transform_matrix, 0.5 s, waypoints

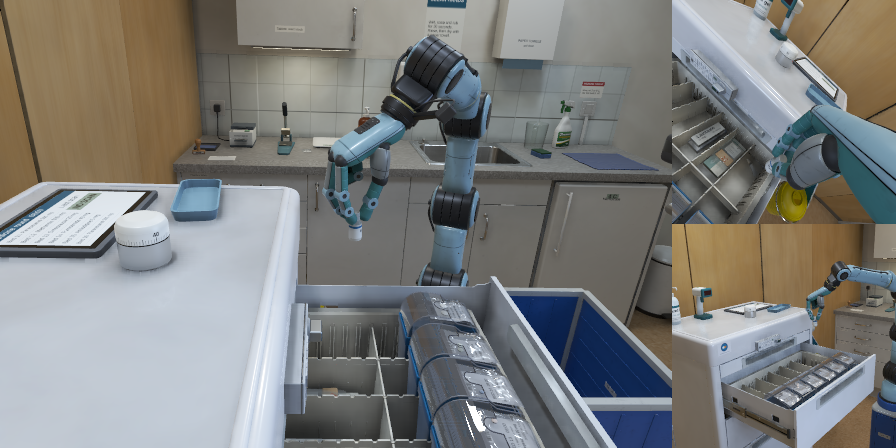R 547 423 1231, 0 0 -100, 97 23 0, 5, tips 18 44 148, 29 67 149, 7 67 149, -12 51 67, -26 50 61. Camera 617 1155 1515, -5 -92 -39, -100 4 3
matrix: -0.233 0.972 -0.003 0.547 0.973 0.233 -0.003 0.423 -0.002 -0.004 -1.000 1.231; gripper: 0.005; thumb: 0.018 0.044 0.148; index: 0.029 0.067 0.149; middle: 0.007 0.067 0.149; ring: -0.012 0.051 0.067; little: -0.026 0.050 0.061

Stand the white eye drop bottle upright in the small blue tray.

matrix: -0.567 0.824 -0.002 0.623 0.824 0.567 0.002 0.408 0.003 0.000 -1.000 1.319; gripper: 0.000; thumb: 0.019 0.054 0.145; index: 0.028 0.062 0.147; middle: 0.007 0.063 0.147; ring: -0.013 0.052 0.066; little: -0.025 0.049 0.061
